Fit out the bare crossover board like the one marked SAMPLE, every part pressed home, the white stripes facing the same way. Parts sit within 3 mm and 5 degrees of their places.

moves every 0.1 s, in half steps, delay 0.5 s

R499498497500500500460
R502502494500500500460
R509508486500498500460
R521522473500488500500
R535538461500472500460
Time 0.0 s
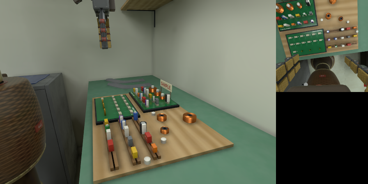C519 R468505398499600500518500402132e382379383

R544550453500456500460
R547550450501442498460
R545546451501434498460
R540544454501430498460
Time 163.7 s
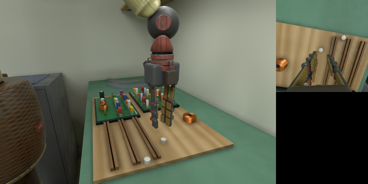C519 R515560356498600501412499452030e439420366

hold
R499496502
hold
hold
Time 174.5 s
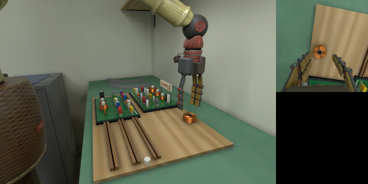C519 R548561389498600500412498452068e455443384

hold
hold
hold
R496494501
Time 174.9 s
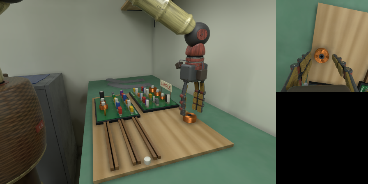C519 R549565389499600500412499452068e456446384

hold
hold
hold
R498504499
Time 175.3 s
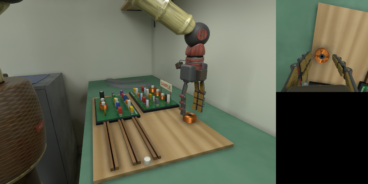C519 R550566389499600500412499452068e457447384

R498510499
R496522499
R498526499
R496526499
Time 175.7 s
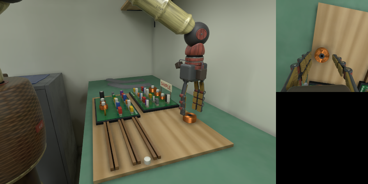C519 R549565389499600500412499452068e456446384

R498518499501500498467
R496510499
hold
R498498499
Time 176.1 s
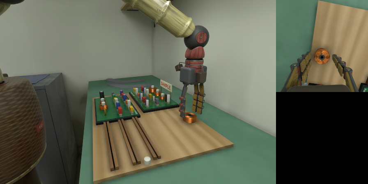C519 R549569389499600500412499452068e457448384

hold
hold
hold
hold
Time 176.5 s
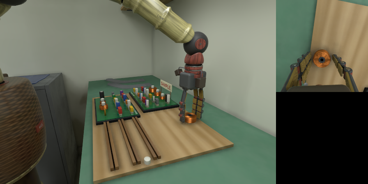C519 R549573389499600500412500452068e458451384

hold
hold
R497492501
R497478501
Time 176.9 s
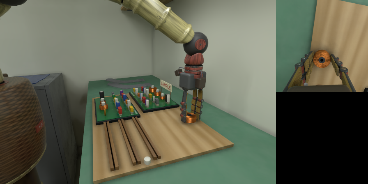C519 R549573389499600500412500452053e458451384

R496460501
R492438500
R479426500
R463430503500502500500
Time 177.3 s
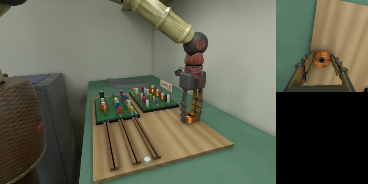C519 R549573389499600500412500452052e458451384

R443442507499504502500
R421460511499506502500
R406468512499506502500
R391480514499508502500
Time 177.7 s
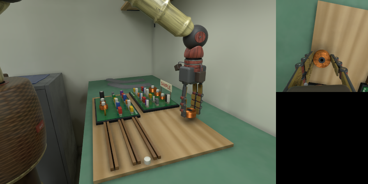C519 R549566389500600500412500452052e456446384

R384488514501508503500
R382494515501508503500
R383496513499510502500
R382496515499510502500
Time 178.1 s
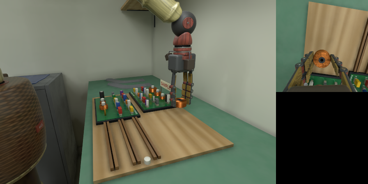C519 R536556391500600500411500455052e449431385

R382496515499510502500
R382494515501508503500
R383494513501508503500
R383496513501508503500
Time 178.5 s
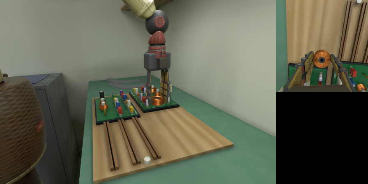C519 R516554393500600500409500459052e436417386

R384498514499510502500
R391502514
R405504510500504500500
R431508506
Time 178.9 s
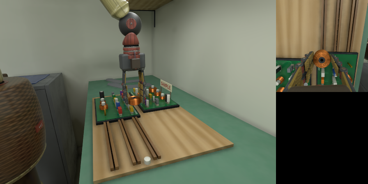C519 R490555397500600500406500466052e424406388

R458510501
R483508501501500503500
R496504499
hold
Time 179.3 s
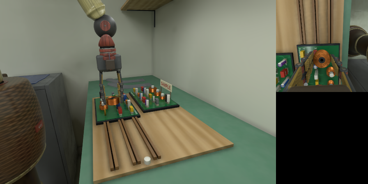C519 R467555400500600499404500471052e412399389

R499496497
hold
hold
hold
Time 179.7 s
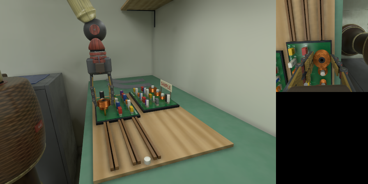C519 R460558401499600500404499472052e408398390

hold
hold
R499496497
hold
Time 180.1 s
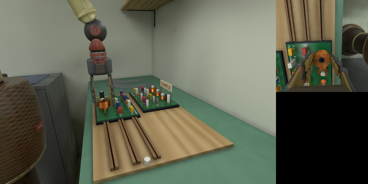C519 R460558401499600500404499472052e409398390

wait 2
R499498497
R499502496
R497506495
R497506497
R498504499
R498504499
R499504497
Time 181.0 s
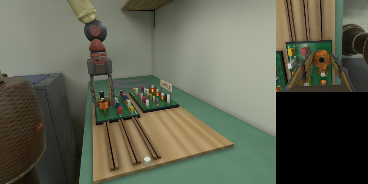C519 R460559400499600500404499472052e409399390

R497506497
R499504497
R499506497
R499506497
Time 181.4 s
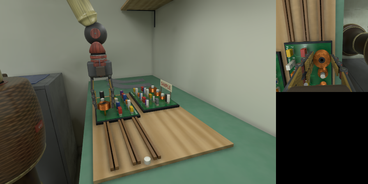C519 R460561400499600500404499472052e410400390

R499506497
R499506497
R498506499
R496506499
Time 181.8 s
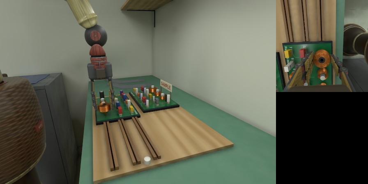C519 R460563400499600500404499472052e412401390

R499506497
R499506497
R499506497
R498506499
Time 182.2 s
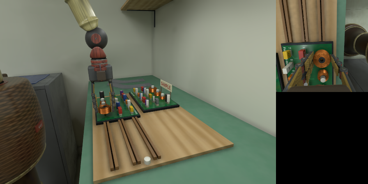C519 R460565400499600500404499472052e413403391

R499506497
R499506497
hold
R499494497
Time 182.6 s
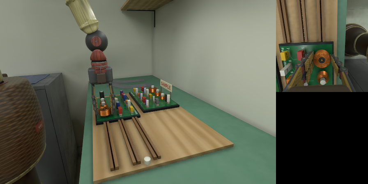C519 R460567400499600500404499472052e415404391

hold
hold
hold
hold
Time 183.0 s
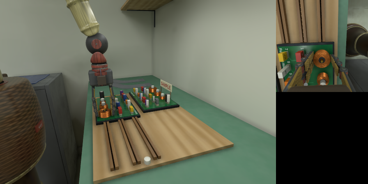C519 R460569400499600500404499472052e416406391

hold
R498498499500500500511
hold
R498496499
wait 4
R499488497
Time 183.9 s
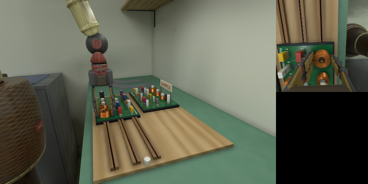C519 R460569400499600500404499472052e416406391

R499474497
R502460492
R505452485500500500467
R518456462500508500500
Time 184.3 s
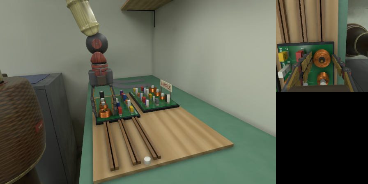C519 R460569400499600500404499472063e416406391

R537466436500518500500
R552482414500538500500
R560492402500558500500
R562496396498570499500
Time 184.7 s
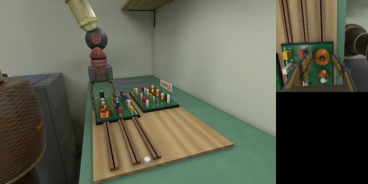C519 R460564400499600500404499472063e414403391

R562498396498574499500
R560498397498576499500
R560498397498578499500
R561496398498578499500
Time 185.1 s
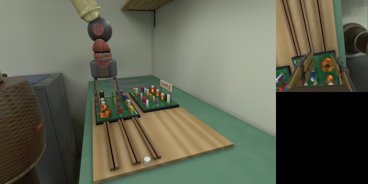C519 R467559389499600500401499484057e413400384

R561498400498578499500
R561500400498576499500
R560504403496570499500
R554514414496556499500
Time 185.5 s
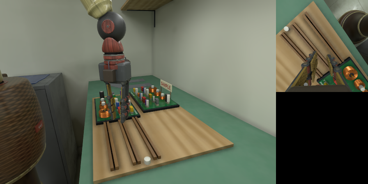C519 R479559369499600501406498534030e419404373

R540530433498536499500
R524538457499518497500
R512534481
R503520497497502497500
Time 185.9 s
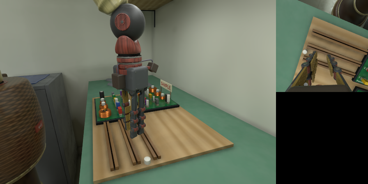C519 R494559346498600502442498581030e426410362

hold
hold
R499496502500500500500
hold
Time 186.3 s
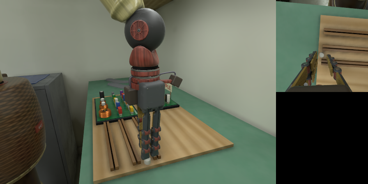C519 R502565333499600501461498592030e433419354

hold
R497496501
hold
R495496503
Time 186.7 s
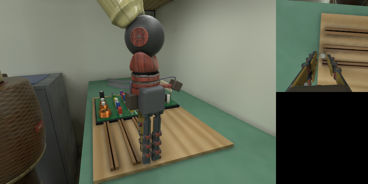C519 R502567333500600500462500592030e434421354

R496494505
hold
hold
hold
R497508503
